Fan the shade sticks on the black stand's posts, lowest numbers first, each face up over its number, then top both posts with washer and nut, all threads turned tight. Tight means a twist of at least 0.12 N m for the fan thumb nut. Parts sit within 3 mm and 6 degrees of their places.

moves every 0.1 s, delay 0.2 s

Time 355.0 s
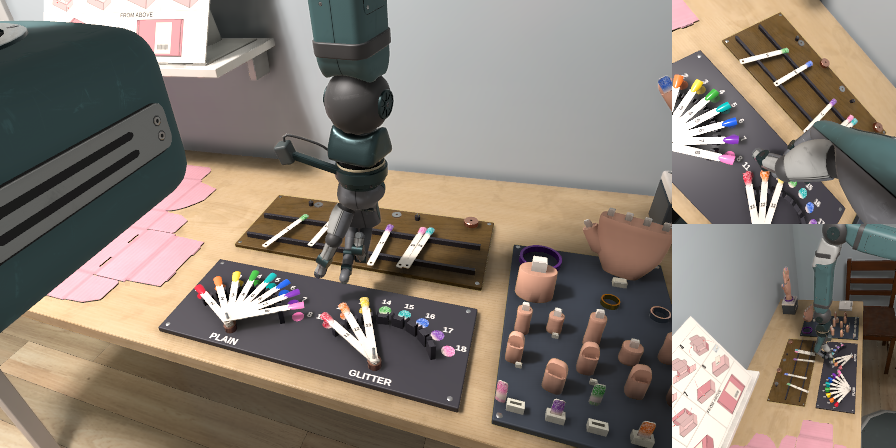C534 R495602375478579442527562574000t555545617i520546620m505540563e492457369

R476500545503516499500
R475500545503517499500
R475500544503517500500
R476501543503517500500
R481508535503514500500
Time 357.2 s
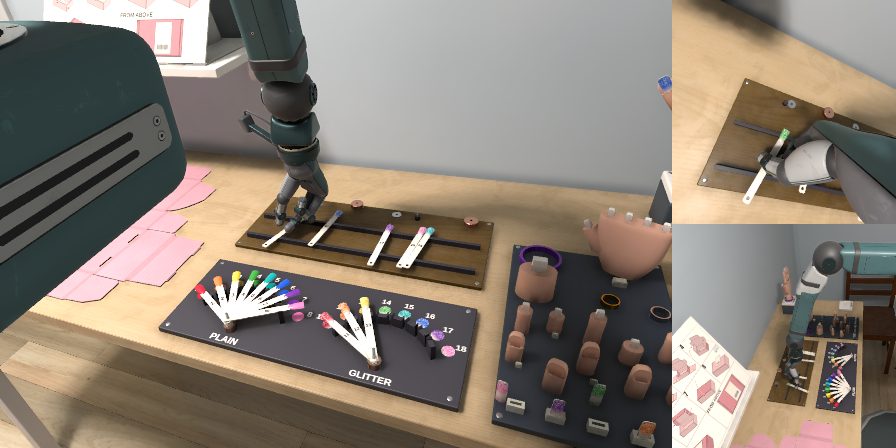C534 R474610413457583464560556558000t547547618i520545619m505540563e473469380

R500503500499500500500t500501500
R500507500498501501500
R501509501
R501508500499500500500t500499500
R500505500
hold
R500500500t500501500
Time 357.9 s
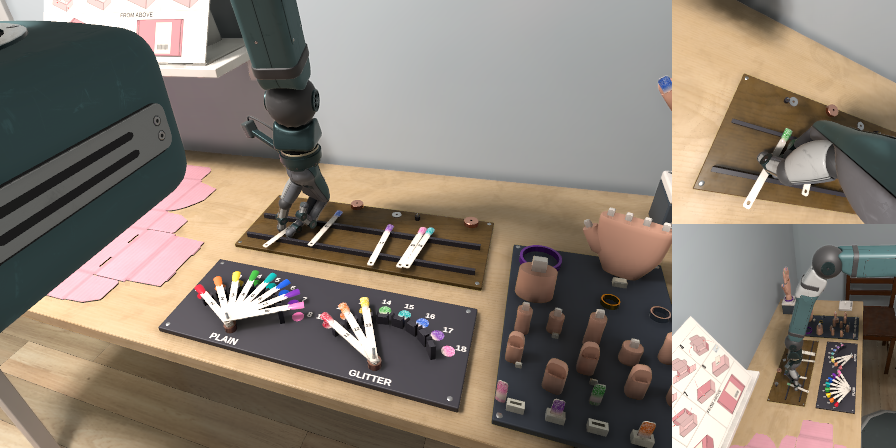C534 R474614413456582463560558556000t547547618i520545619m505540563e474473380

hold
Rt497501500
Rt497499501
Rt497499501
Rt497499501i500501501
Rt497499501
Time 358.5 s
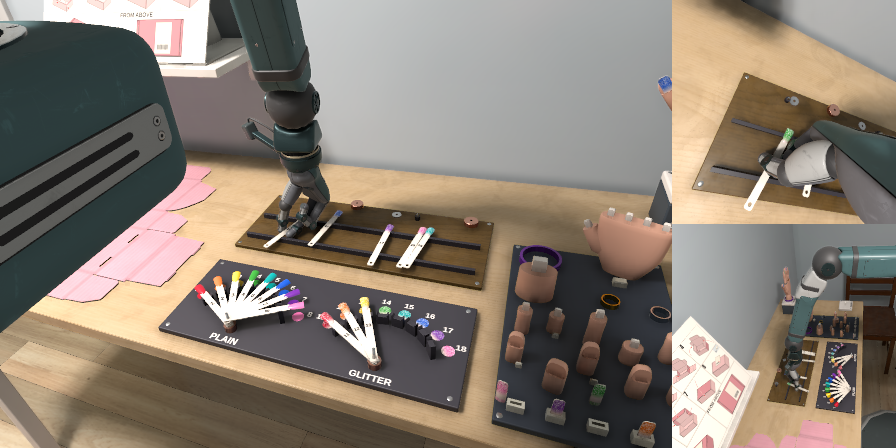C534 R474614413456582463560557556000t545547619i520545619m505540563e474473380

hold
hold
Rt498501500i500501500
hold
hold
R500498500
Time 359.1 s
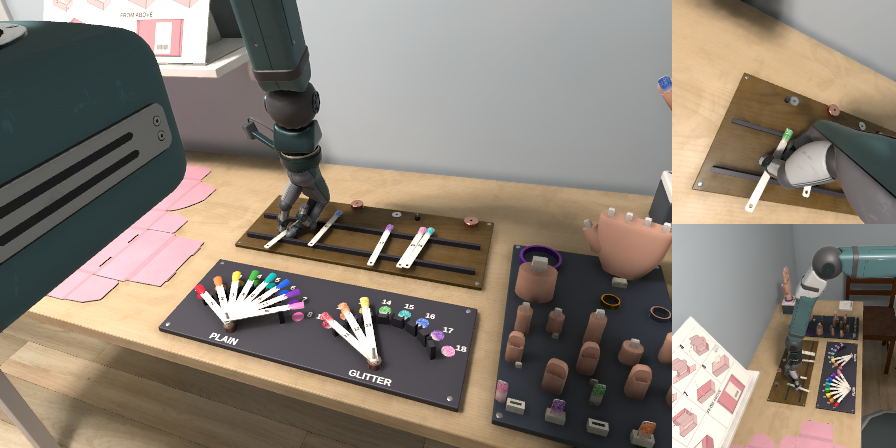C534 R474614413456582463560557556000t543546619i520545620m505540563e474473380

R500496500
R500495500
R500494500
R500493500
R500493500
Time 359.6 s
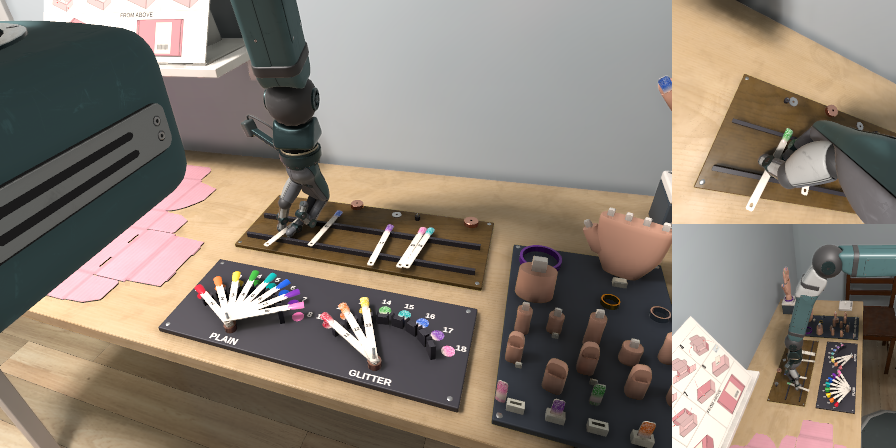C534 R474611413456582463560557556000t543546619i520546620m505540563e474471380

hold
hold
hold
R502488498500499500500
R505477492500498500500
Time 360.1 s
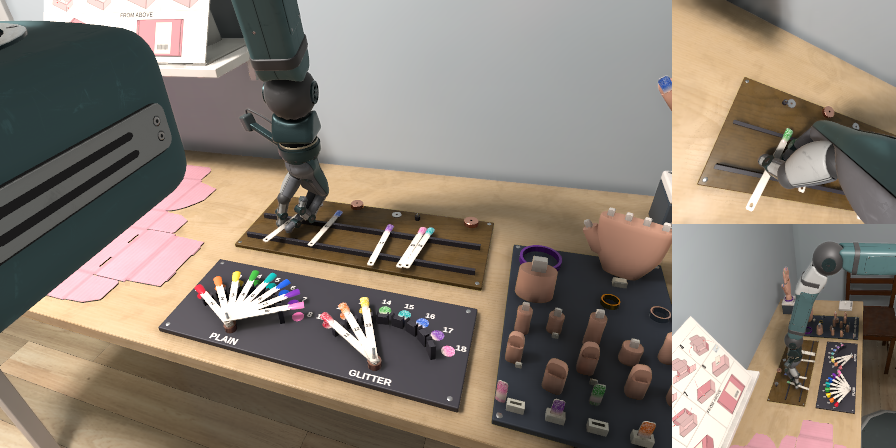C534 R474610413456582462560558556000t543546619i520546620m505540563e473470380

R514478478501494499500
R522488463501491499500
R528495455501489499500
R529498453500488499500
R529500453500489498500
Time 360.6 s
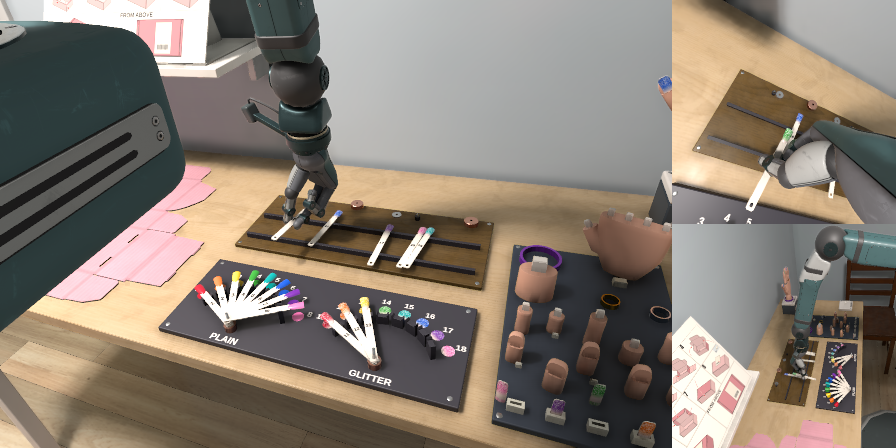C534 R483602400462583459554556564000t543547619i520546620m505540563e480459375

R529500452500490498500
R530500452500491498500
R530499453500491498500
R529500453500492498500
R528500453500493498500
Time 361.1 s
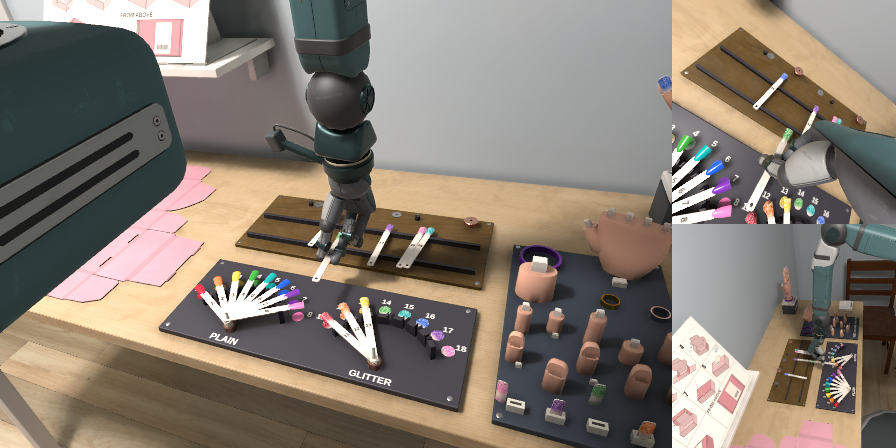C534 R498602375473585454543553573000t543547619i520546620m505540563e496455366

R526501457500494498500
R523502464500495498500
R516506475
R510509485499498499500
R505507493
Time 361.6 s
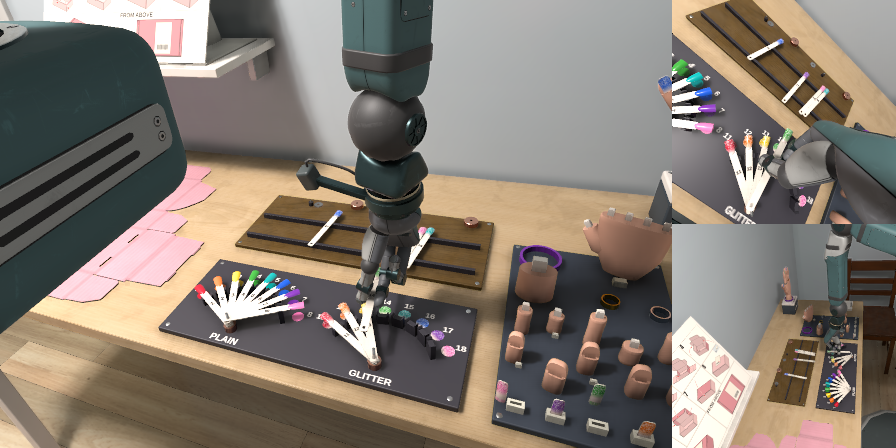C534 R510603355481585452538552576000t543546619i520546620m505540563e510455355

hold
R500500499500500500500
R500500500
hold
R499501501
R497501500500499500500
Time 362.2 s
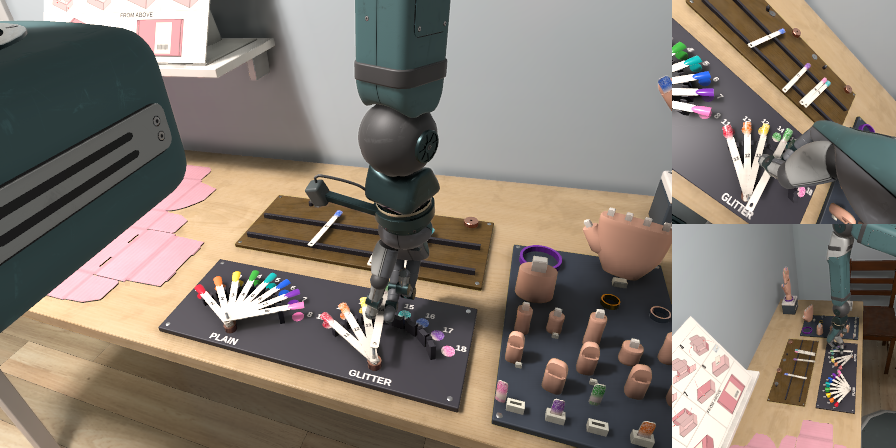C534 R512605354481585451538552577000t543547619i520546620m505540563e512457354

R498502500
R499503500
R500504500
R501504499
R501503499
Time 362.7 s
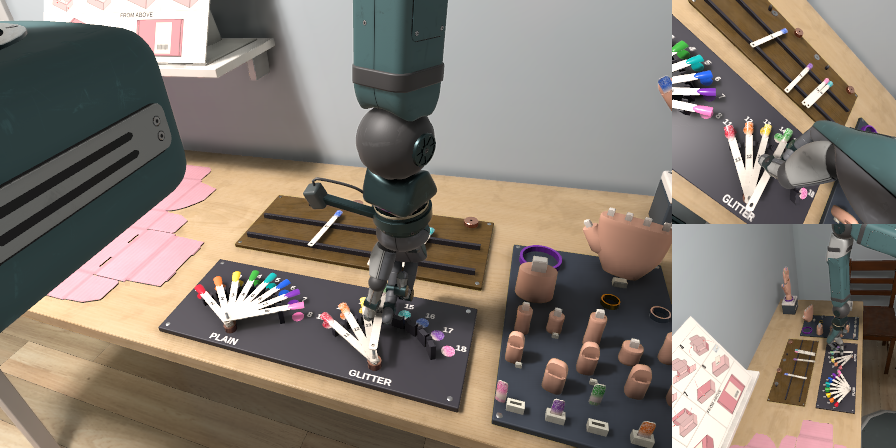C534 R511607354482585451537552577000t543547619i520546620m505540563e512458354

R500502500
hold
R500502501
hold
hold
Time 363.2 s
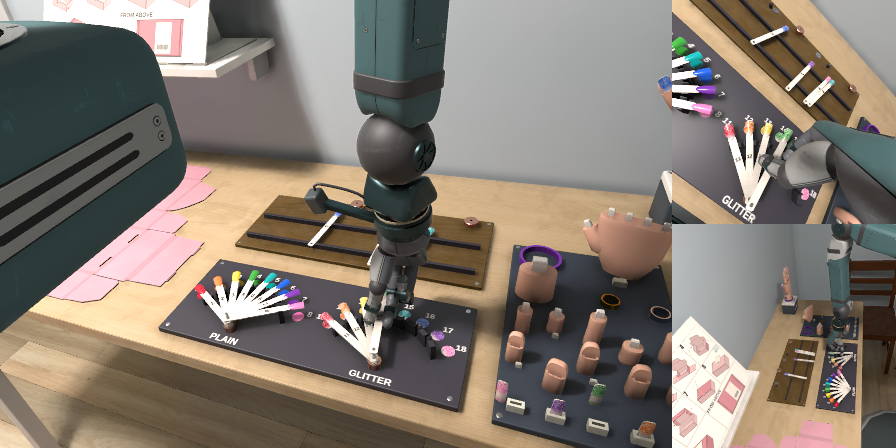C534 R511608354482585451537552577000t543547619i520546620m505540563e512460354

hold
R500501499
R500503499500499500500
R500504500
R500504501500499500500
R500502501500499500500
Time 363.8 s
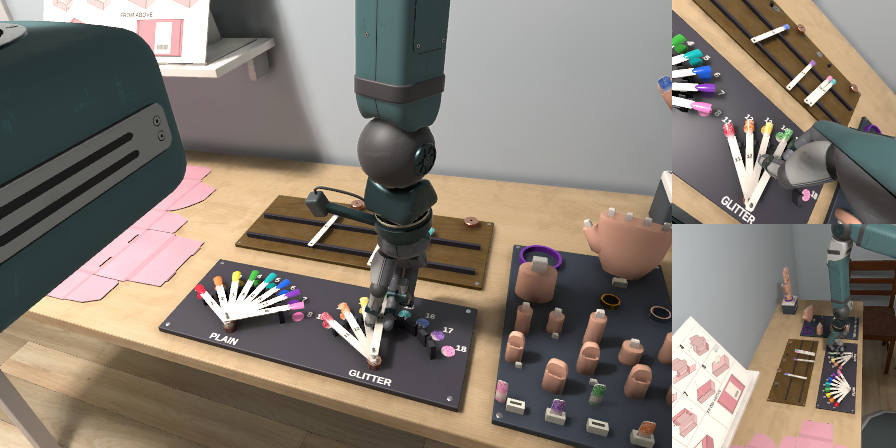C534 R511609354482585451536552577000t543547619i520546620m505540563e512461355

R501501500
R501500500
hold
hold
Rt500499501i500499500
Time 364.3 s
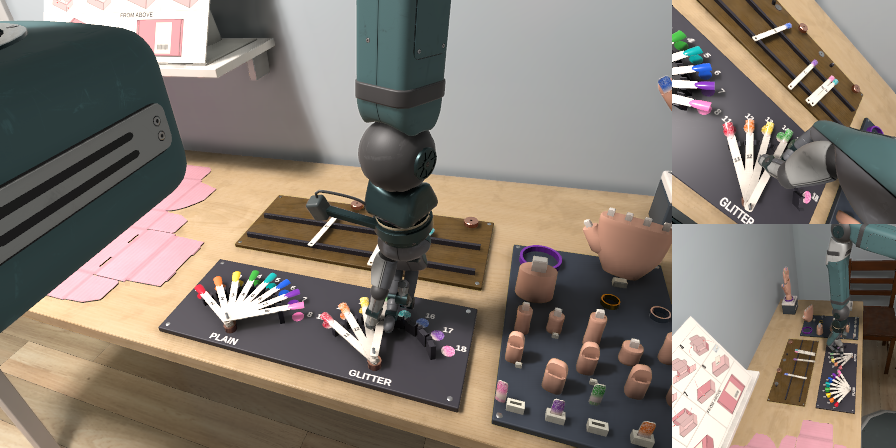C534 R511610354483585450536552577000t543547619i520546620m505540563e513462355

hold
Rt500498501
Rt500498501i500499499
Rt500497501
hold
Ri500501501
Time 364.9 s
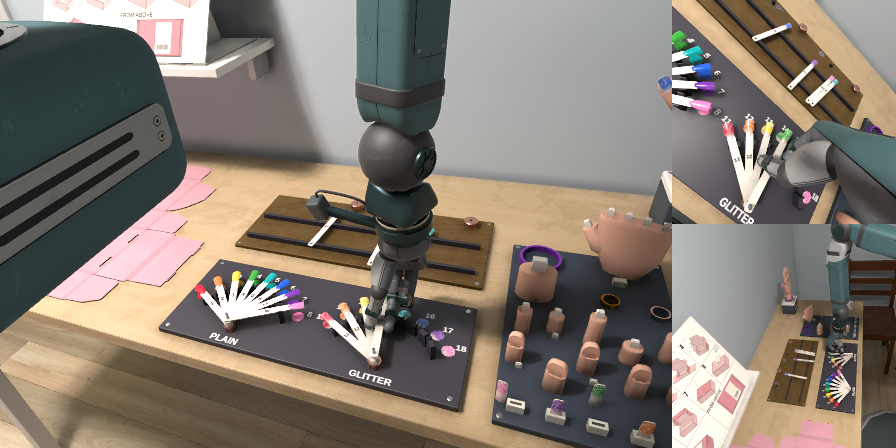C534 R511610354483585450536552577000t544545620i520544619m505540563e513462355

hold
hold
Rt502503498
Rt500504498
Rt500504498
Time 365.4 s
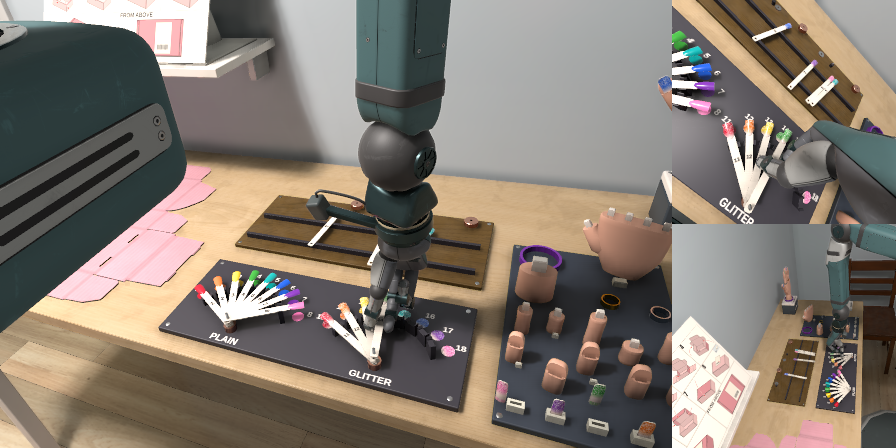C534 R511610354483585450536552577000t545543620i520545620m505540563e513462355

Rt503501499
R501500500t505499500
hold
hold
hold
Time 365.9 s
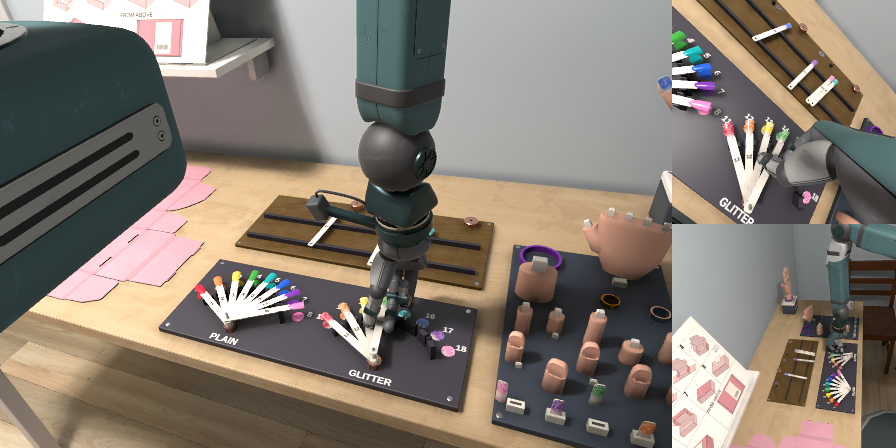C534 R512610354483585450536552577000t549546618i520545620m505540563e513462355

R501500500
hold
hold
hold
R501489503500502500500
R504479508501504499500
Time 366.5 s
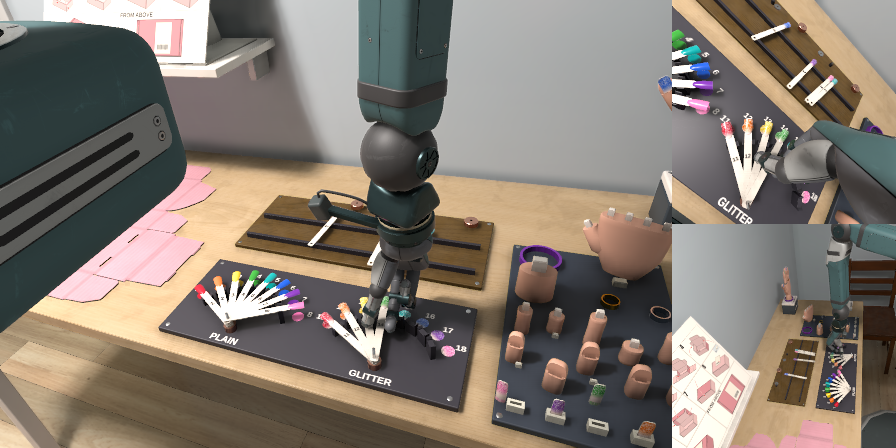C534 R512610354483585450536552577000t550545618i520545620m505540563e513462355

R512480520503509498500
R518488531505514498500
R522495537506517498500
R522500537507517498500
R519506533507515498500
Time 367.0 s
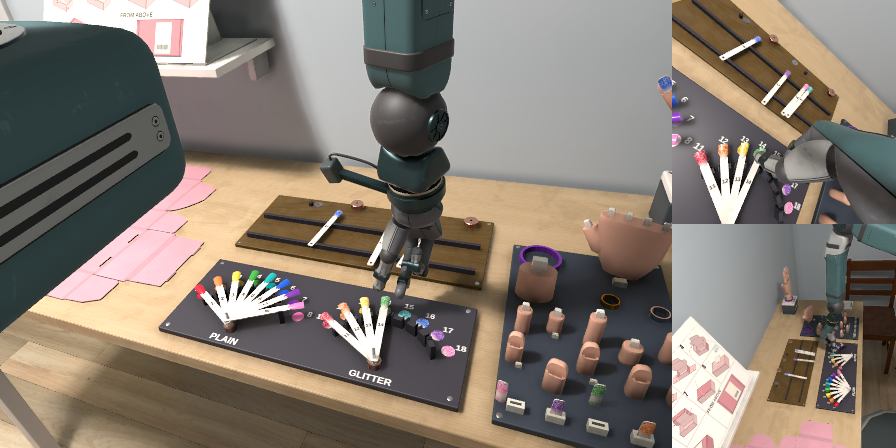C534 R520603368476589462553545571000t550545618i520545620m505540563e510455355

R516512527506513498500
R510517516504508499500
R504518507
R500512501
hold
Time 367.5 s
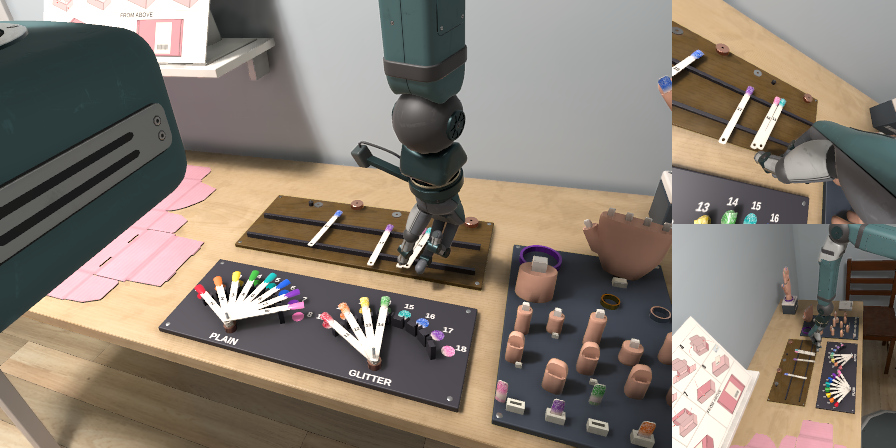C534 R525609378472592472565540565000t550545618i520545620m505540563e510463357

hold
hold
R500503500
R500507500
R500509500
R500508500
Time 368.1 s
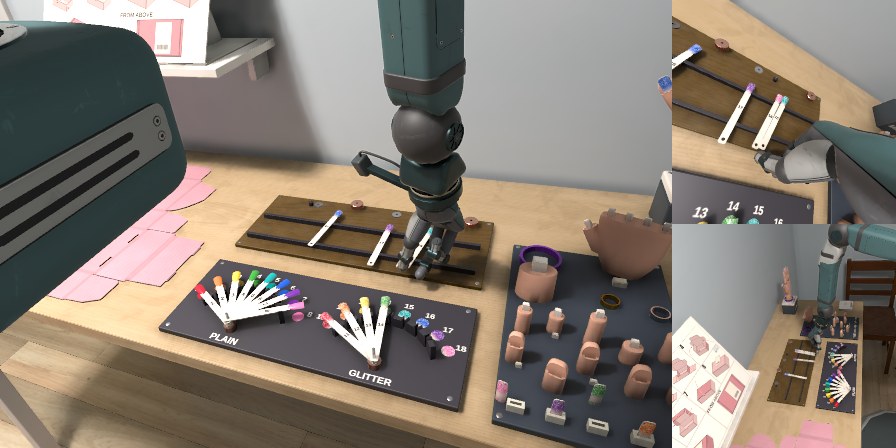C534 R525611377472592472565540565000t550545618i520545620m505540563e511465358

R501505501
R502501502
R503500502
R505500502
R506500501
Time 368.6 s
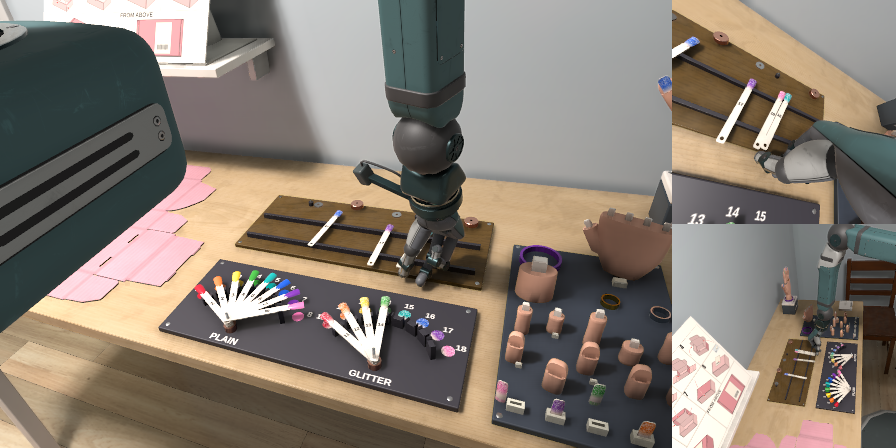C534 R526614378472592472565539565000t550545618i520545620m505540563e511468358

R506500501
R506500501
R507500501500501499500
R507500501
R506499501
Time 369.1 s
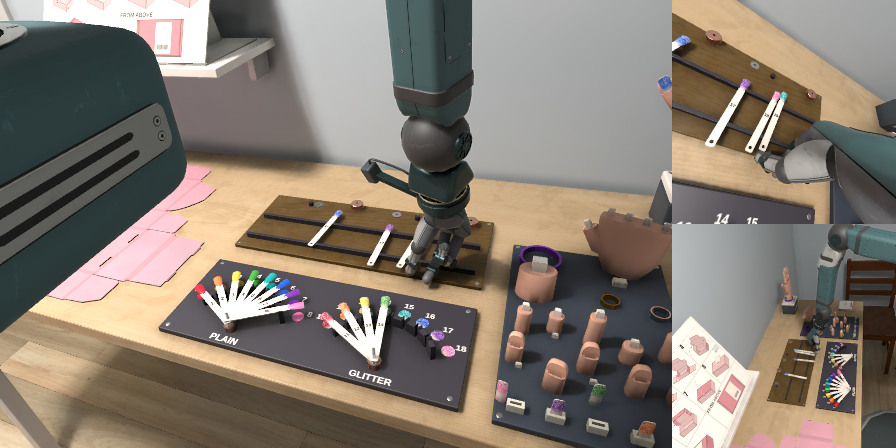C534 R529614379473592472565539565000t550545618i520545620m505540563e512468357

R503498500
R501496500
R500493499
R500490501499499500500
R500493509497494502500
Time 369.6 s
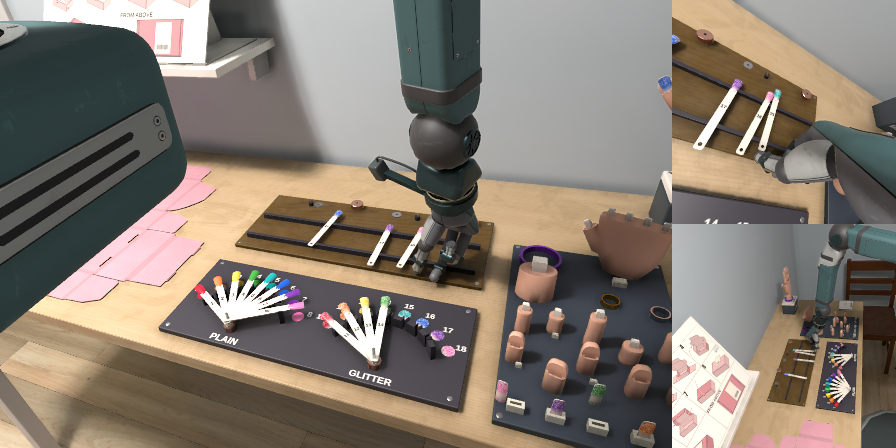C534 R531612379473592472565539565000t550545618i520545620m505540563e512467357

R501497519494489503500
R501501524493485504500
R502501525493485504500
R501500523493486504500
R501499519494488504500
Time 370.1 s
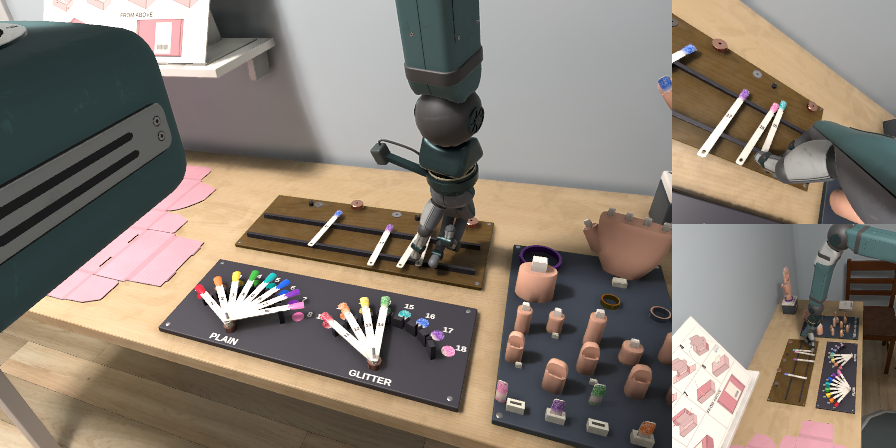C534 R531610386474588460552547571000t550545618i520545620m505540563e509469360

R500500512
R500500504499498501500
R500500500
hold
Rt496502500
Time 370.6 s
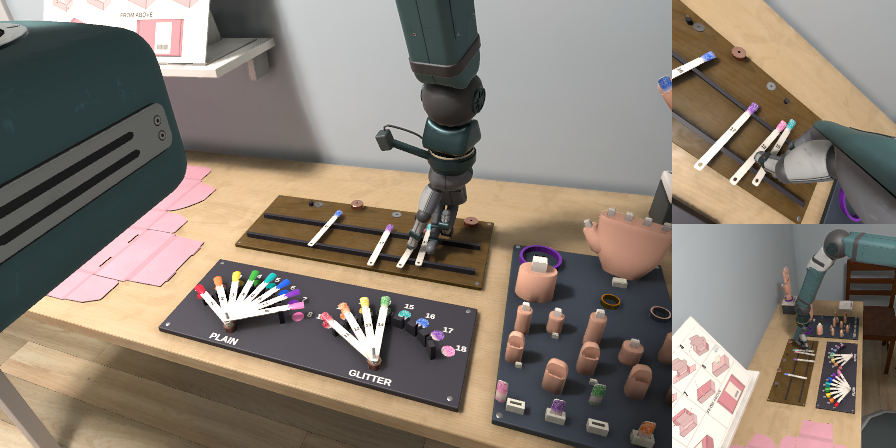C534 R531610392476584451540554574000t550545618i520545620m505540563e508473362

hold
Rt497501500
hold
hold
hold
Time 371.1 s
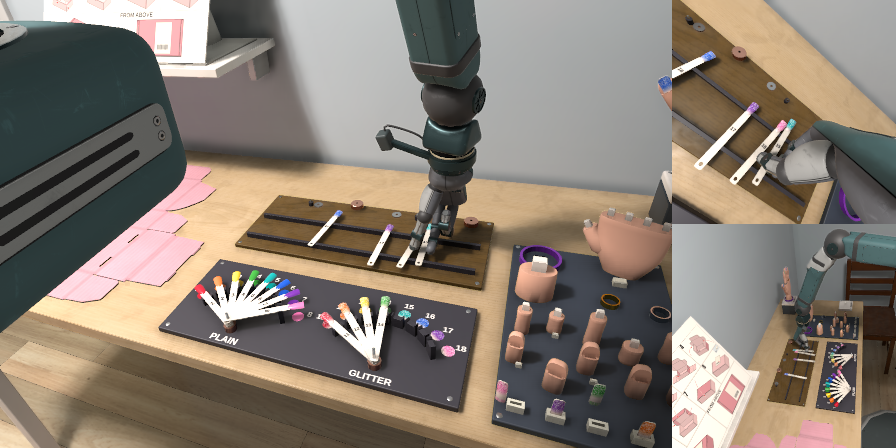C534 R531610392476584451540554574000t547547618i520545620m505540563e508473362

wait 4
R501501500499502501500
R503503500499504502500
R503505500499503501500
R501506500
R501504500
R501502499
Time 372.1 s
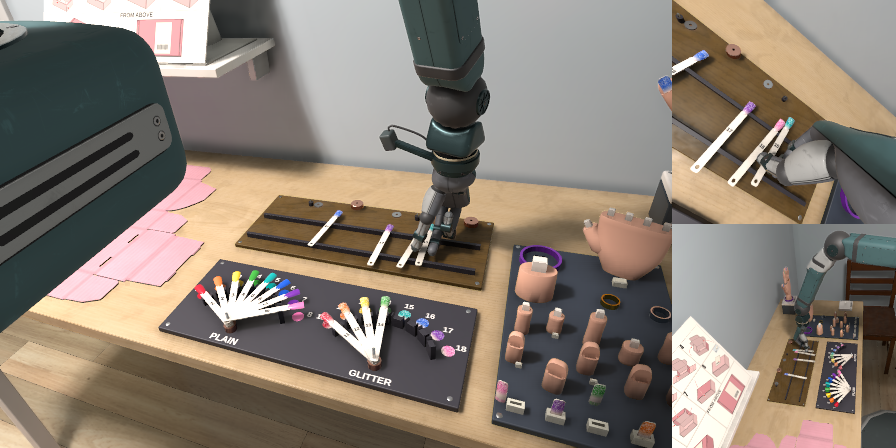C534 R532612392473583451542556572000t547547618i520545620m505540563e508476362

R502502498
R502503498
R501503499t500501500
R500503500
R499503500
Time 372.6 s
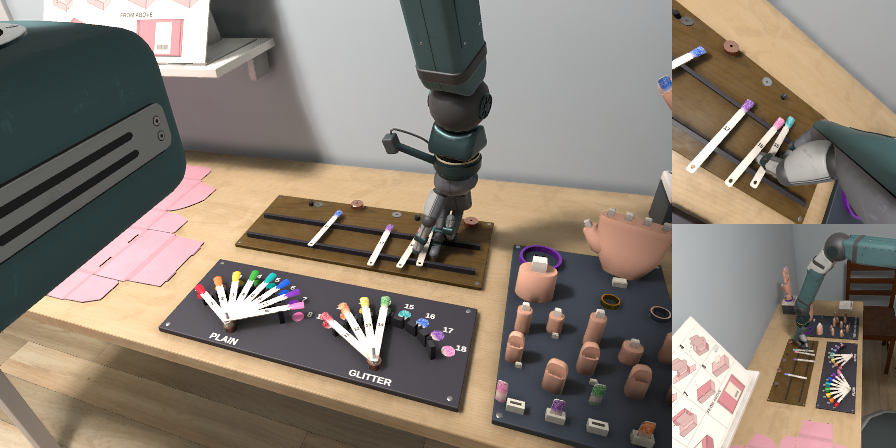C534 R533613392473583451542556572000t547546619i520545620m505540563e509476362

R499503500
R500501500t501500500
hold
Rt501500499
hold
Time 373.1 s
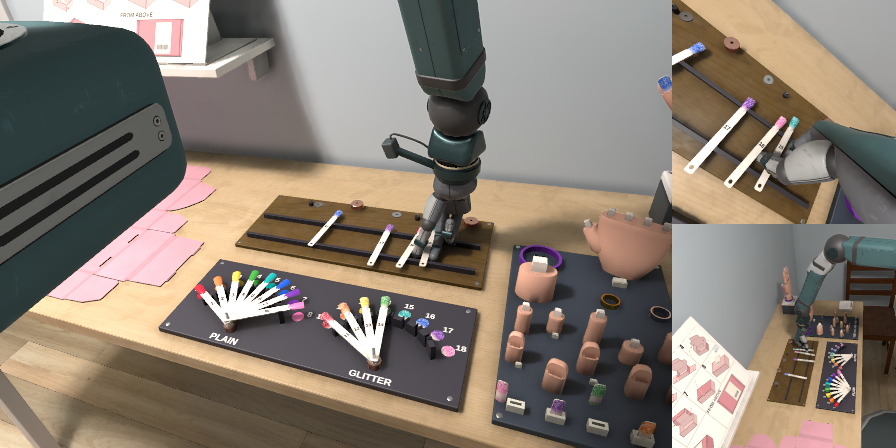C534 R533614392473583451542556572000t548547618i520545620m505540563e509477362

R500500500t497499501
Rt497500501
Rt497500501
Rt497501501
Rt497500501
Rt497499501i500501500
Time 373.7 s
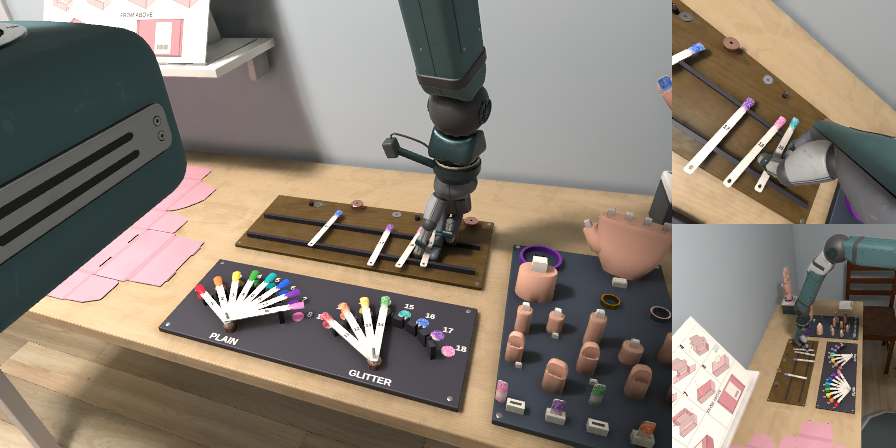C534 R533614392473583451542556572000t545546619i520545620m505540563e509477362

hold
hold
Rt498500500
Ri500499500
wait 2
R500498500
R500496500
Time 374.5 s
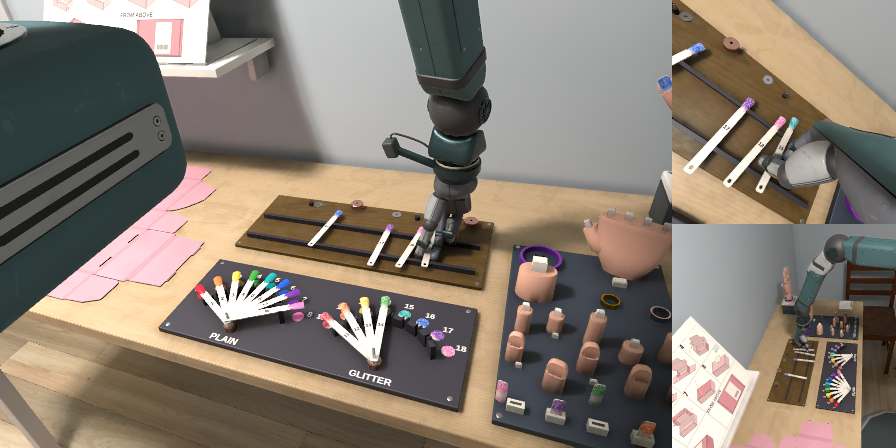C534 R533614392473583451542556572000t543545620i520545620m505540563e509477362

R500495500
R500494500
R500493500
R500493500
hold
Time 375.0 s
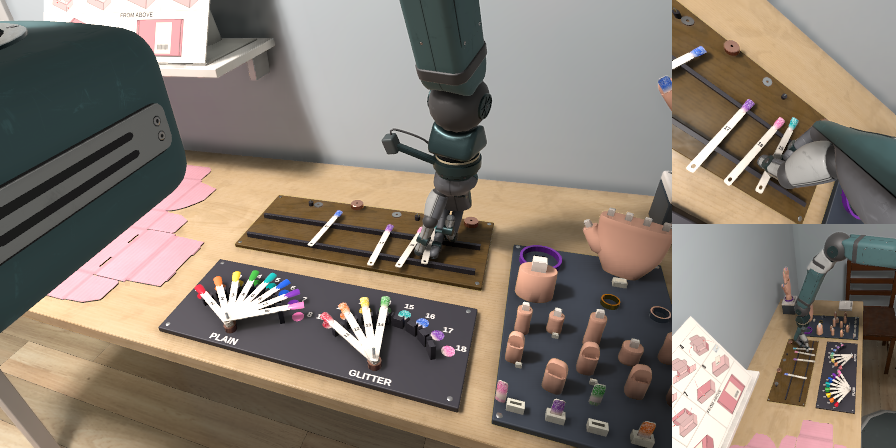C534 R533611392473583451542556572000t543545620i520545620m505540563e508475362

hold
hold
R499490498
R497480494499501501500
R492480481499502501500
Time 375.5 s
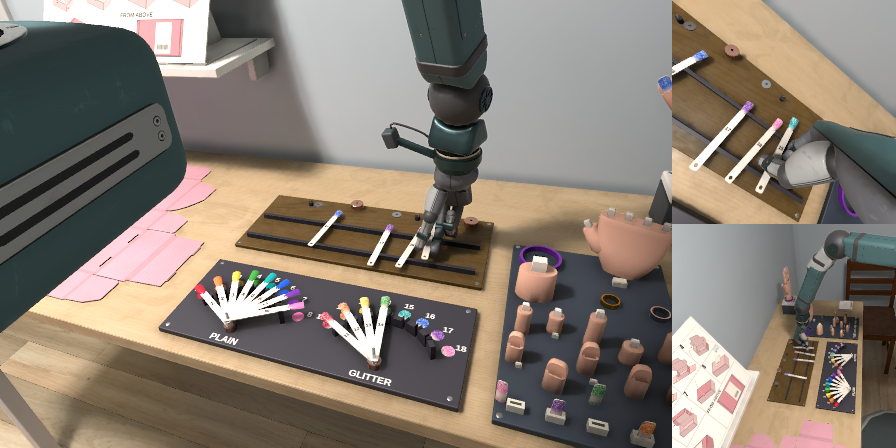C534 R533610392473583451542556572000t543545620i520545620m505540563e508472362

R486487467498503501500
R482493458498504502500
R481497455498505502500
R480500454498506502500
R480501455498506502500
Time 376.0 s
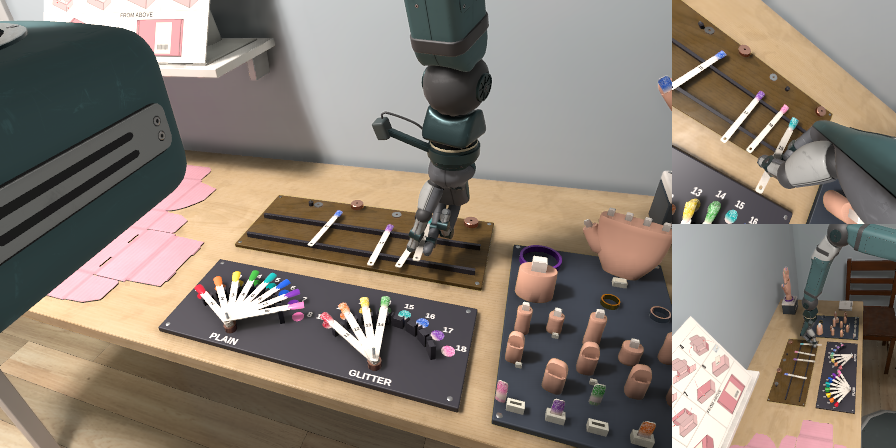C534 R526602377469581451544558568000t543545620i520545620m505540563e510460357

R481500455498507502500
R482501457498507502500
R484503463498506502500
R487505470498505502500
R491509481499504501500
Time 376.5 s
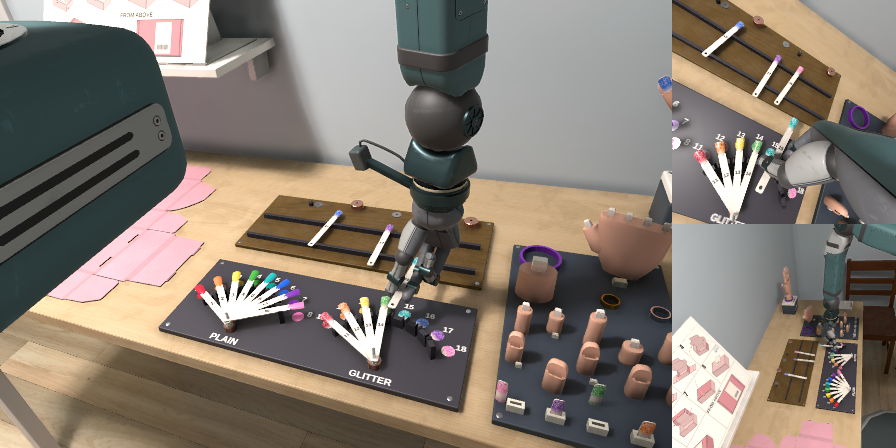C534 R515603353460579453550562561000t543545620i520545620m505540563e515457350

R495512491499502501500
R498509497
R500503500500500500500
hold
R500500500
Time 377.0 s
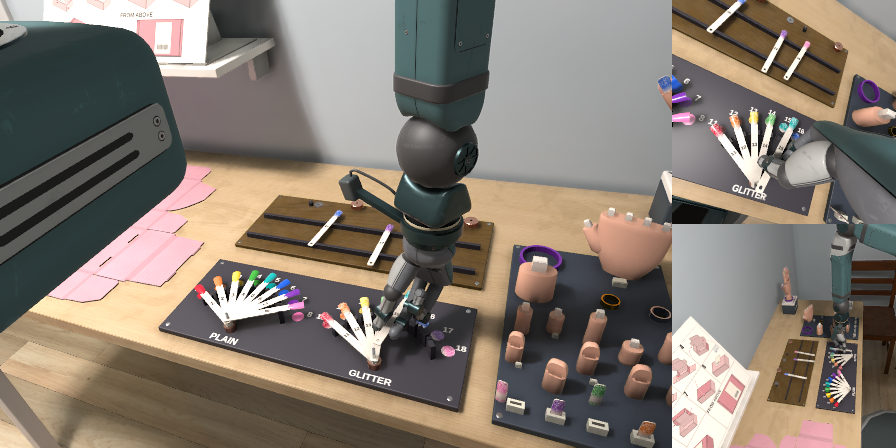C534 R513607348457578453552563558000t543545620i520545620m505540563e517460348

R500500500
R497500499500499500500
R494501498
R495502499
R498503499
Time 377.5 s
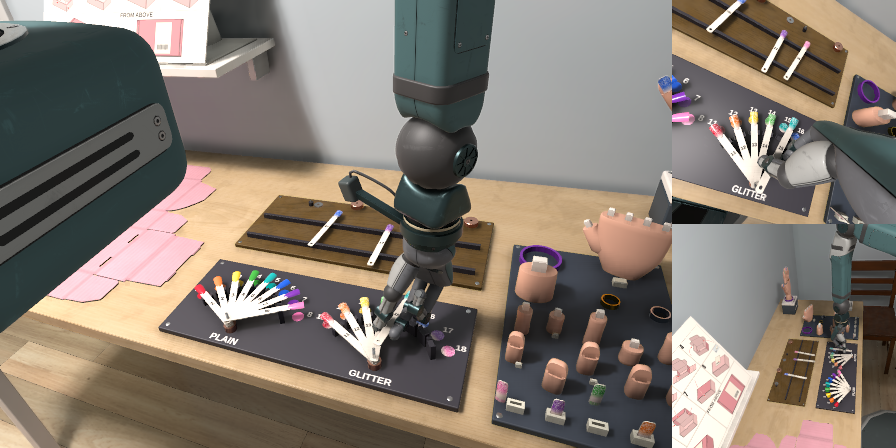C534 R512607347458578453551563559000t543545620i520545620m505540563e517460349

R500504499
R500504499
hold
R500501501
R501502501
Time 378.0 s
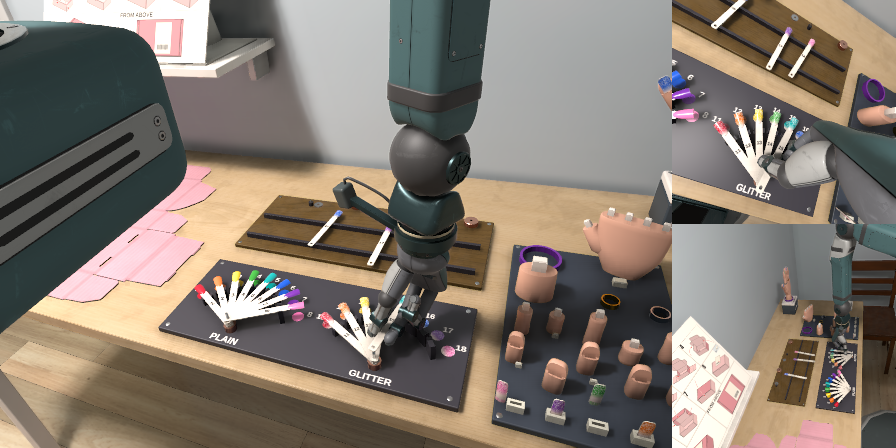C534 R511609347458578453551563559000t543545620i520545620m505540563e517462349

R501502500
hold
hold
hold
R500501500
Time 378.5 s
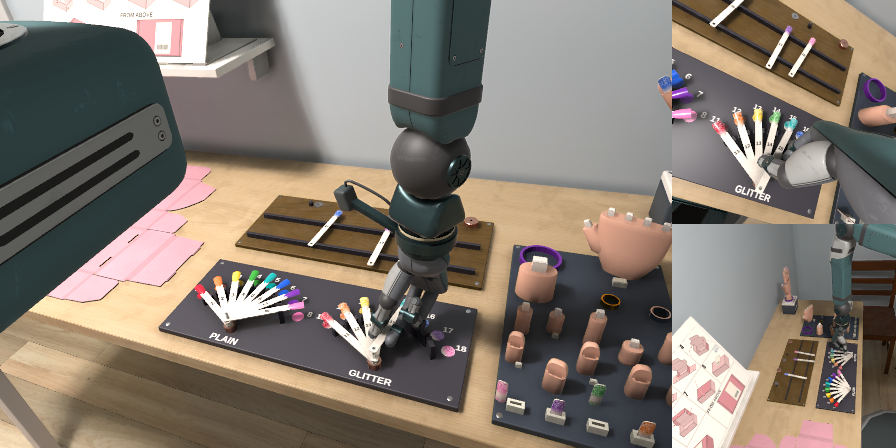C534 R511609347458578453551563559000t543545620i520545620m505540563e518462349

R500502500
hold
hold
hold
hold
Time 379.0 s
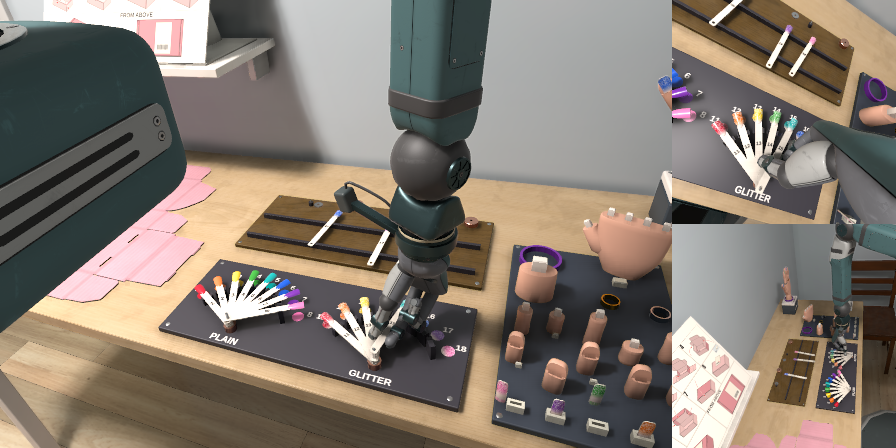C534 R511610347458578453551563559000t543545620i520545620m505540563e518463349

R500500499500501500500
hold
R501500500
hold
hold
hold
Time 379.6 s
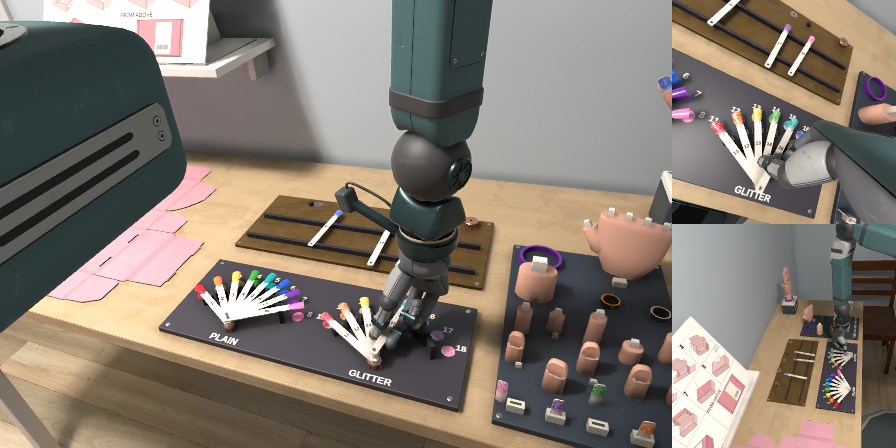C534 R511610347458578454552563558000t543545620i520545620m505540563e518463349

Rt501500500i500501500
Rt500501500
Rt500501500
Rt500501500
hold
Rt500499500
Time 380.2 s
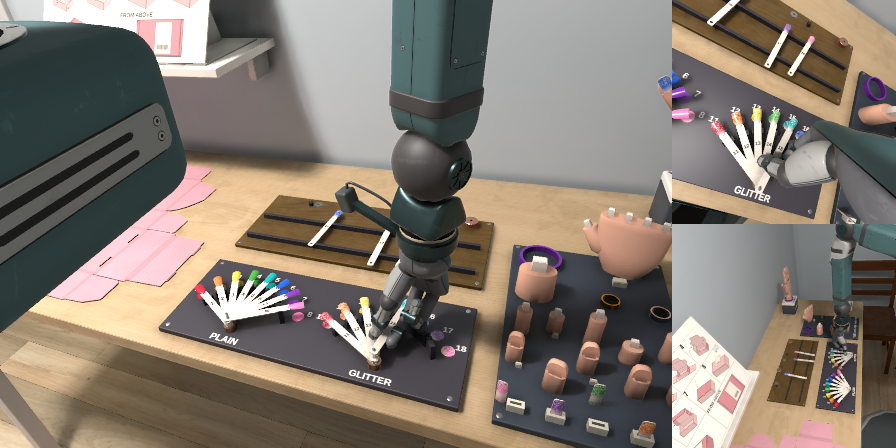C534 R511610347458578454552563558000t544545620i520546620m505540563e518463349

Ri500499500
hold
hold
Rt502501500
Rt500501500i501501500
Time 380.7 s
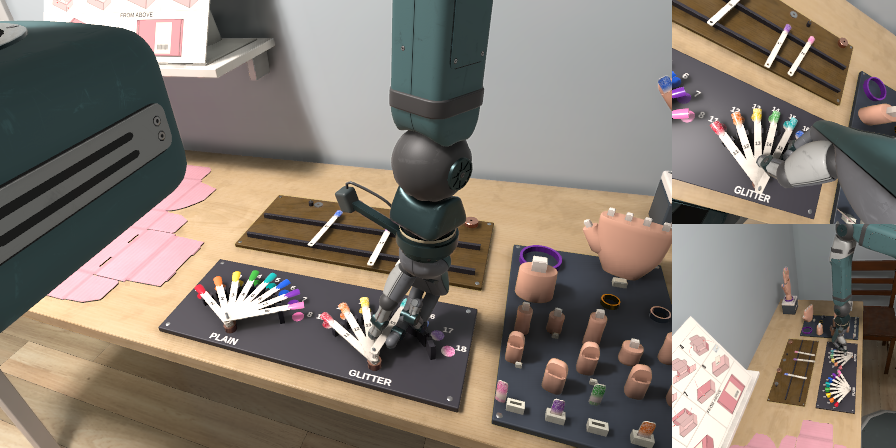C534 R512610347458578454552563558000t545544620i520545620m505540563e518463349

Ri501501499
Rt502501499i500501500
R501500500t500500499
Rt500500499
R501500500t502500499
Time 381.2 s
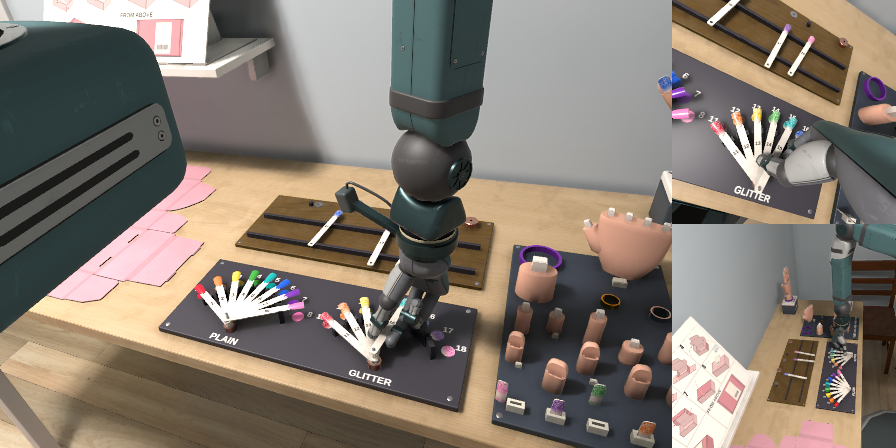C534 R512610347458578454552563558000t547545619i521546620m505540563e518463349

Rt504500499i500499500
hold
hold
Rt501500500
hold
hold
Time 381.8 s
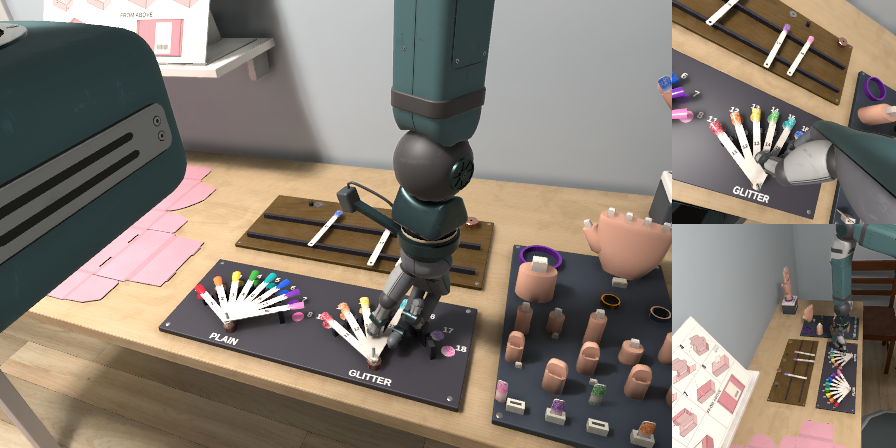C534 R512610347458578454552563558000t550545618i520545620m505540563e518463349

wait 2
R499488503
R497478509500499500500
R491480525501497499500
R484489541501495498500
R481496551501495498500
R481498553502495498500
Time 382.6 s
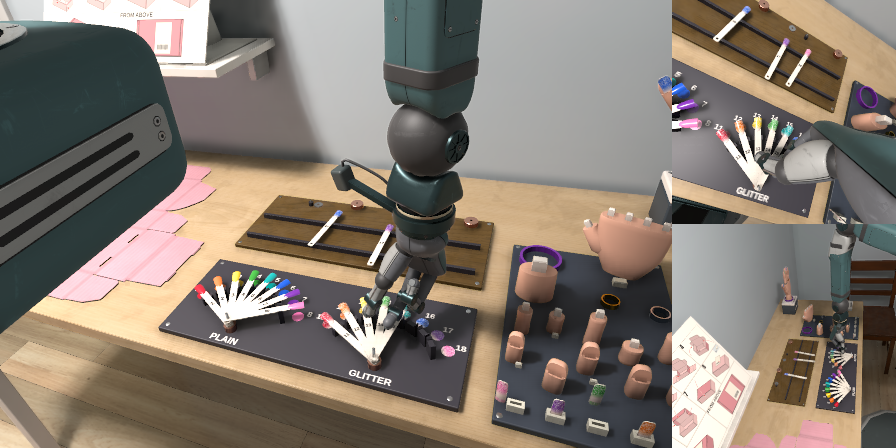C534 R509603354460579453551562560000t550545618i520545620m505540563e511456355

R481499552502496498500
R481500552502498499500
R481500553502499499500
R482500553503499499500
R482500552503500499500
